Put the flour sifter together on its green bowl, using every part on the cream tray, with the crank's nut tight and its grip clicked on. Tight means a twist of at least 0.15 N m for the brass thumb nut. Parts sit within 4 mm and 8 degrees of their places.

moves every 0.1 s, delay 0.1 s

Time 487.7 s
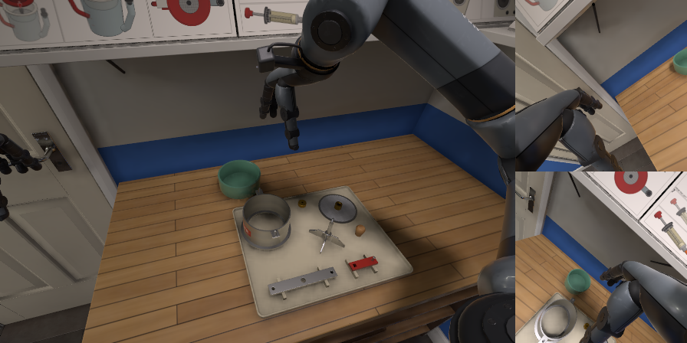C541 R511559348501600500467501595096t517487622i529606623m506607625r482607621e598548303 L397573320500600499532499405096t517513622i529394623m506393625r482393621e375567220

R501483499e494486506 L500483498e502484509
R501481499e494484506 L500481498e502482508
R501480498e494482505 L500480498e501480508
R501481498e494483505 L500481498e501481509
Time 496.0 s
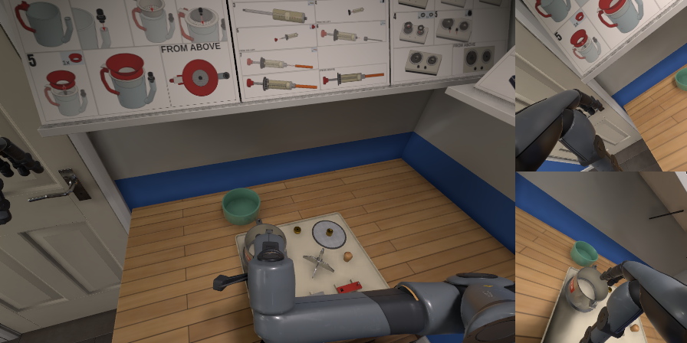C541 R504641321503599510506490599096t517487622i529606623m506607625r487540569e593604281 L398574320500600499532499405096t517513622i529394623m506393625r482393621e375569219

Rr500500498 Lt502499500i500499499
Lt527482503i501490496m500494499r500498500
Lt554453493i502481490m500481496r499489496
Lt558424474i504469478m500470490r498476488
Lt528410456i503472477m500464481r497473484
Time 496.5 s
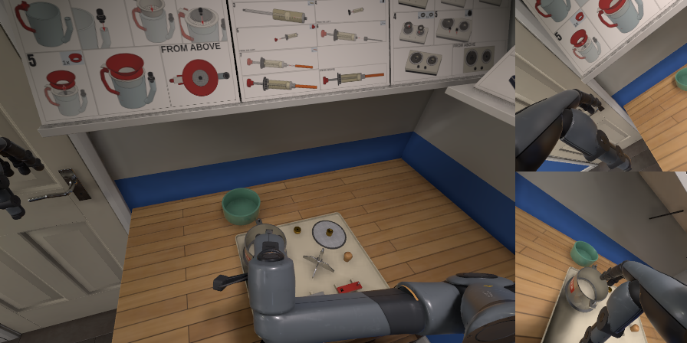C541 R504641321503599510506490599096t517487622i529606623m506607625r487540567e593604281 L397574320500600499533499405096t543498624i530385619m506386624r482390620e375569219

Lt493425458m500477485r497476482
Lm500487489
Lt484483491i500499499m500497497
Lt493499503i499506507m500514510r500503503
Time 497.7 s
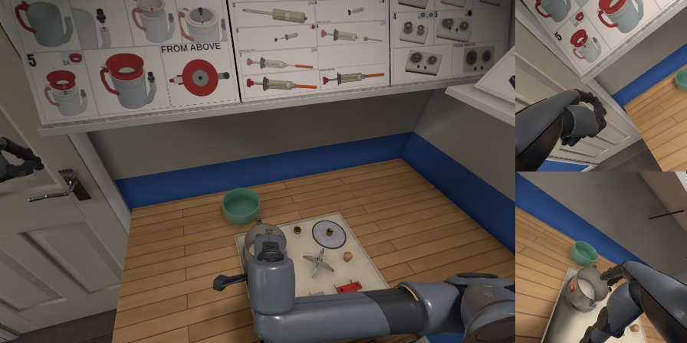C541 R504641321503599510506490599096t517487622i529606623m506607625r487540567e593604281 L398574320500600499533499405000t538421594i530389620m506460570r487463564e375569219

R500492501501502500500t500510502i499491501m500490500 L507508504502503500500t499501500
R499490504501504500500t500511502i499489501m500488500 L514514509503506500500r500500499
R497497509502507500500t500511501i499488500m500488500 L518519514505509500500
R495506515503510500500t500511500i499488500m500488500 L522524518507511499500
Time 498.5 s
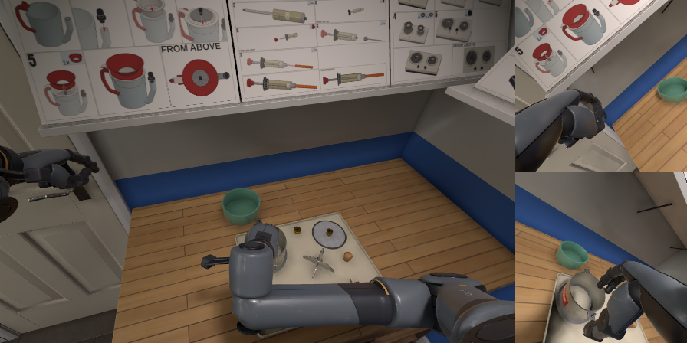C541 R501642331506599515527484595059t517507624i527583625m506584625r487540567e582610284 L412589333502599513509512401000t535423594i529390621m506460565r487463560e379580223

R496522514503510500500t500508500i500495500m500495500 L531533525510515499500
R498522509502507500500t500502500m500496500 L531533525510515499500
R499518504t500498500i500499500m500499500 L531533525509515499500
R500513500501501500500t500504499i500497499m500497499 L530533525509514500500
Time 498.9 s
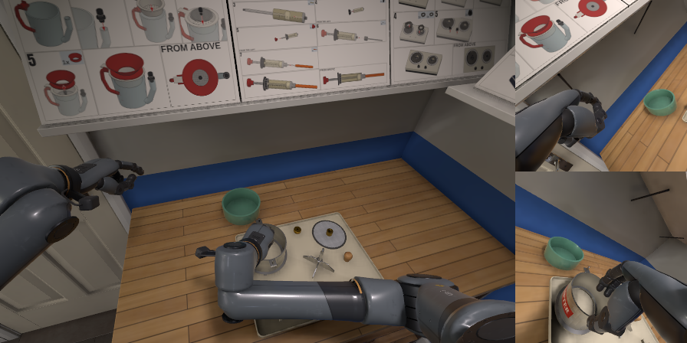C541 R499652337508598517541481589043t517517624i526576625m506577625r487540567e575613285 L426603345508597525488525404000t535423594i529390621m506460565r487463560e385590227

Rt500501500i500499500m500499500 L529532524510514499500
Rt500503500i500498500 L527530522509513499500
Ri500500501 L522525519507511499500
L518520515506509499500
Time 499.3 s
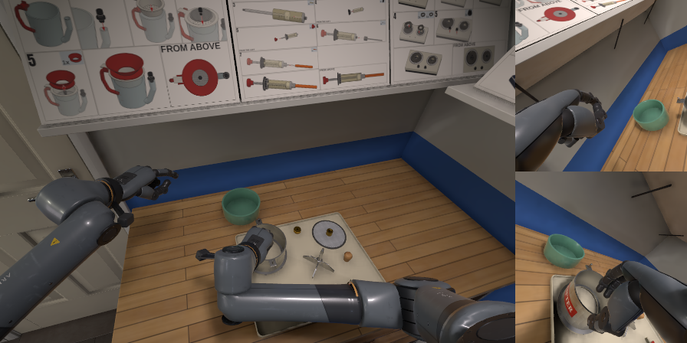C541 R499655338509598518542480589040t517518624i526575625m506575624r487540567e574613284 L439617357515593534468537413000t535423594i529390621m506460565r487463560e391597234

L513515511505506500500
L509510506503504500500
hold
L501501499
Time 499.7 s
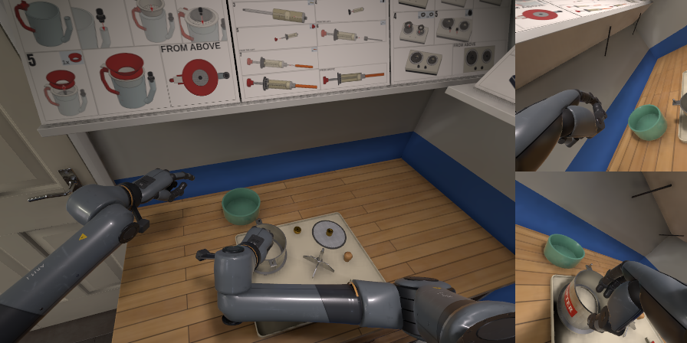C541 R499655338509598518542480589039t517519624i526575625m506575625r487540567e574613284 L445623362519590538459543419000t535423594i529390621m506460565r487463560e394598238

hold
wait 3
L502501497
L502501496
hold
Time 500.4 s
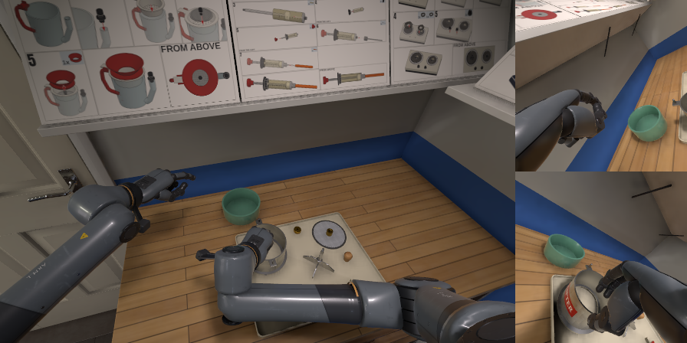C541 R499655338509598518542480589039t517519624i526575625m506575625r487540567e574613284 L445624363519590539459543420000t535423594i529390621m506460565r487463560e395598238

hold
R500503498502500499500 L501501498
R500507497505499498500m500499500
R500511497509499496500
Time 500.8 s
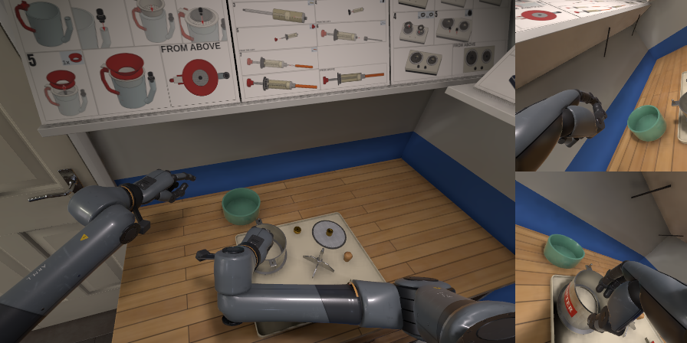C541 R499655338509598519541479589039t517519624i526575625m506575625r487540567e574613284 L445624362519590539459543420000t535423594i529390621m506460565r487463560e395598238

R500514496510499496500t500503500i500495500m500497500
R500520496507500497500t500503499i500496499m500499500e490501503
R500526497504500498500t500510498i499493499m500496499r500500498
R500523499t500504500i500496500m500496500r500500501
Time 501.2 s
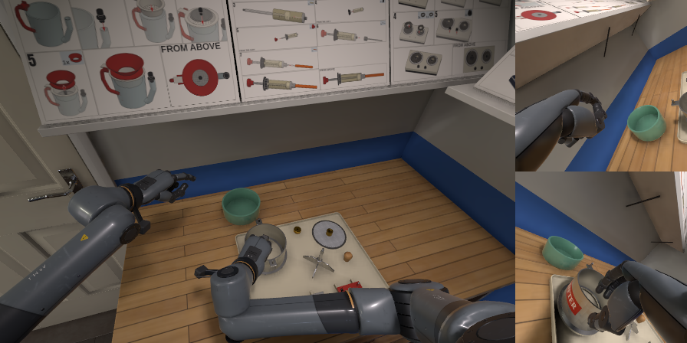C541 R499661337514594531539466586035t517521624i526571625m506573625r487540567e572614283 L445624362519590539459543420000t535423594i529390621m506460565r487463560e395598238

R501517499t500503500m500495500r500500501
R501509499t500503500i500497500m500498500r500500501
Rt501514497i499492498m500493498r500500497
Rt500501500i500499499m500499500r500500499
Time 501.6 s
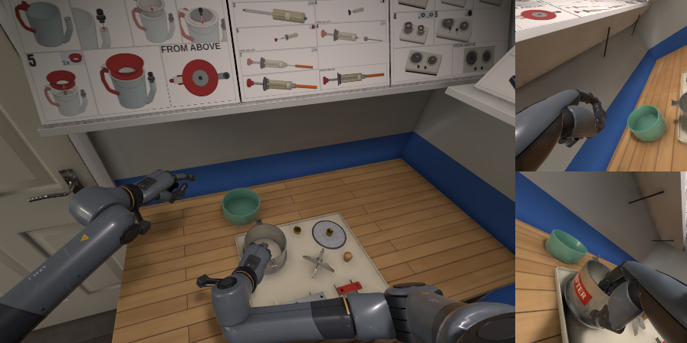C541 R499669337515593532538464585025t517526623i525567625m506568624r487540567e571616282 L445624362519590539459543420000t535423594i529390621m506460565r487463560e395598238

Ri500498500m500499501r500500501
R500501499t499498502i500498501m500497501r500500502
Ri500498501
Ri500496500m500495500
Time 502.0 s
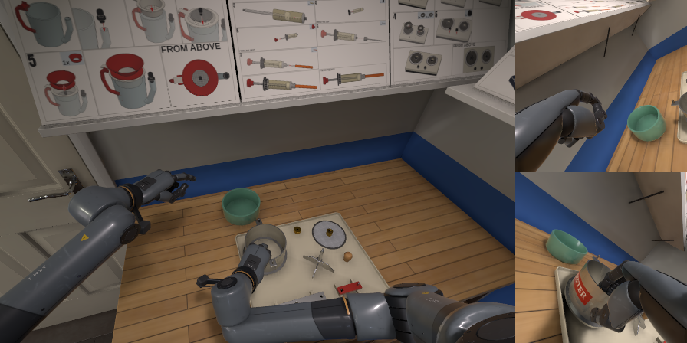C541 R499669337515593532538464585020t517529623i525564624m506566624r487540566e571616282 L445624362519590539459543420000t535423594i529390621m506460565r487463560e395598238

Rt500505500i500495500m500495500
Rt500505500i499495500m500495500
Rt500505500i500495500m500495500
Rt500505500i499494500m500495500
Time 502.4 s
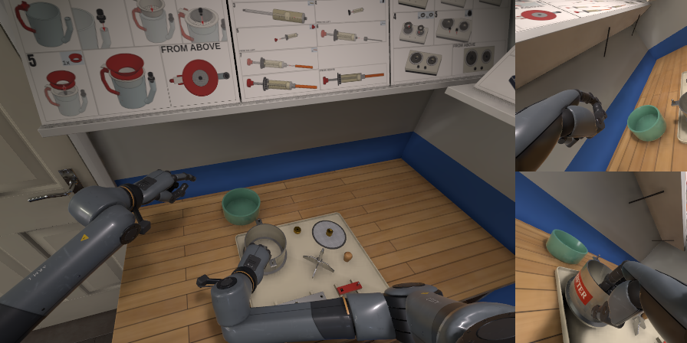C541 R499669337515593532538465585008t517534624i525558625m506559625r487540567e571616282 L445624362519590539459543420000t535423594i529390621m506460565r487463560e395598238

Rt500505500i500499500m500499500
Rt500505500m500501500
Rt501506498i500494498m500496498
Rt502516493i499487495m500490495r500500497
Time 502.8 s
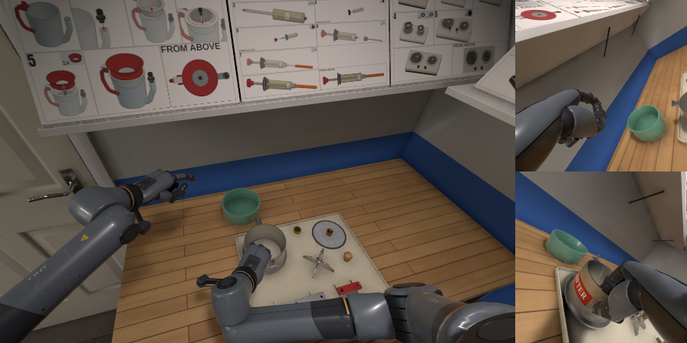C541 R499669337514594532538465585002t517538624i524557625m506557625r487540567e571616282 L445624362519590539459543420000t535423594i529390621m506460565r487463560e395598238

R501501499t504526486i498481492m500484492
Rt504530485i499482492m500485492r500500497
Rr500500497
Rm500487493r500500497
Rr500500497
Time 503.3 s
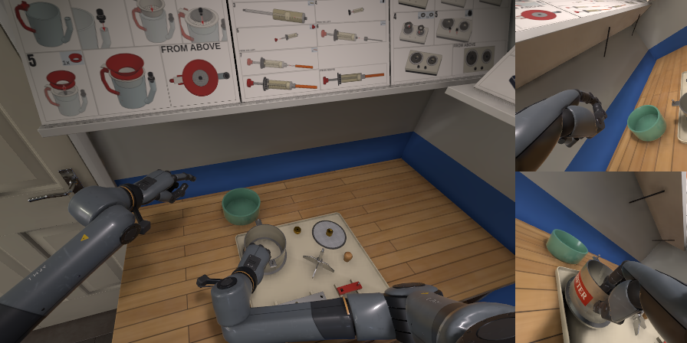C541 R499669337514594532538465585000t516540623i524554625m506554624r487540563e571616282 L445624362519590539459543420000t535423594i529390621m506460565r487463560e395598238

R501501499r500500497
hold
R501499499r500501497
R501492499
R500482499
R500471501501498500500r500501499e501493512
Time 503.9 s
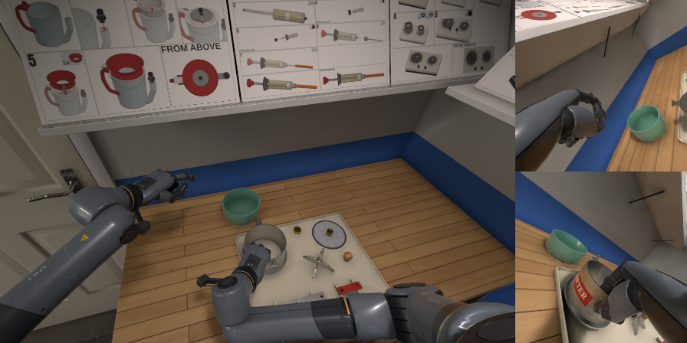C541 R499668337514594532538465585000t516540623i524554625m506554624r487541558e571615282 L445624362519590539459543420000t535423594i529390621m506460565r487463560e395598238

R500464504501495499500e506489515
R501463510501490499500e511484517
R501467516501485500500e517479517
R501476520501483500500e519477516
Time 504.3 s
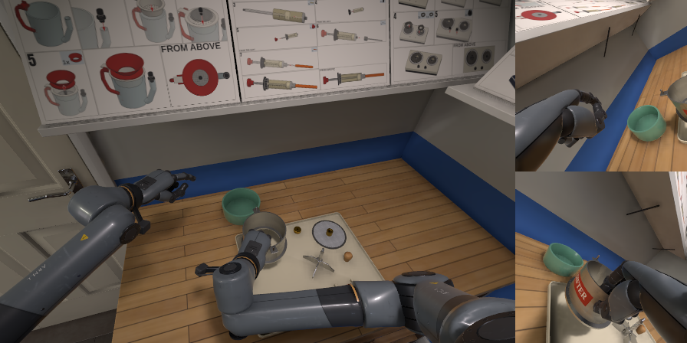C541 R499653340512593533531464588000t516540623i524554625m506554624r487542557e576611287 L445624362519590539459543420000t535423594i529390621m506460565r487463560e395598238

R502485520500483500500e519477514
R502491520500482500500
R501494521501482500500
R501496520501483501500 L501500498
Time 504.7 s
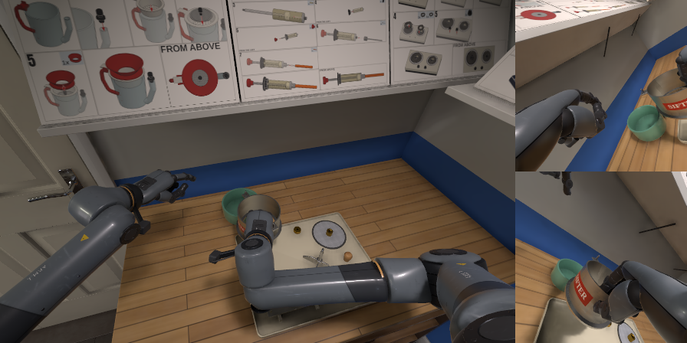C541 R499646348504594535510465593000t516540623i524554625m506554624r487542557e586601291 L445624362519590539459543420000t535423594i529390621m506460565r487463560e394598238

R501497520501482501500
R502498520501482501500
R502498521501482500500e508479509
R502499521501482500500e505480510
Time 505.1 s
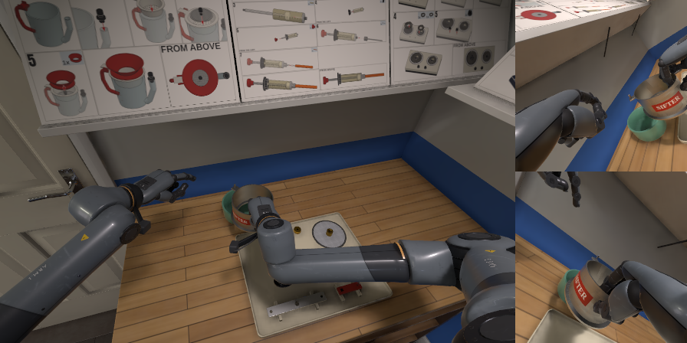C541 R499645359494594535482465592000t516540623i524554625m506554624r487542557e594592293 L445624362519590539459543420000t535423594i529390621m506460565r487463560e395598238

R502500521500482501500
R502500521500483501500
R502500522500483501500
R502501522500482501500
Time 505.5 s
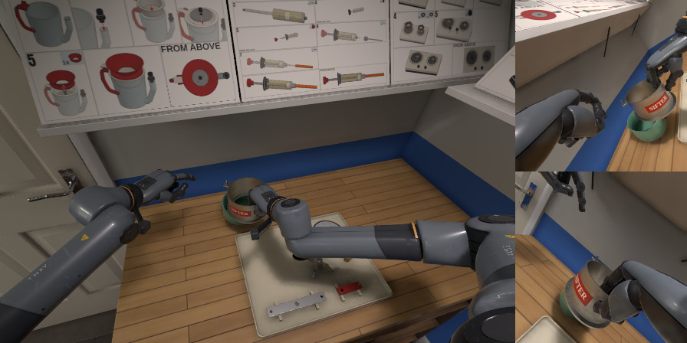C541 R499645369485594532458465584000t516540623i524554625m506554624r487542557e598583295 L445624362519590539459543420000t535423594i529390621m506460565r487463560e395598238

R502501521501482501500
R502502521501483501500
R501503521500483500500
R501502521500483501500
